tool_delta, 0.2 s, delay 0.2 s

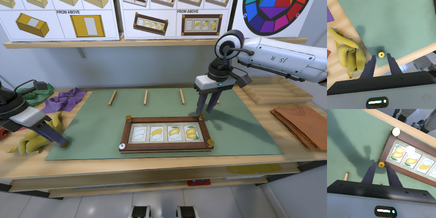R 176 348 327, 0 100 0, -96 0 -28, 40. L -413 384 210, 0 100 0, 95 0 -30, 42. Base. Head 0 46. Camera 444, 0 72 70, 100 0 0

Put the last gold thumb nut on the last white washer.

R500500500 L500500503500500500500 B500500500
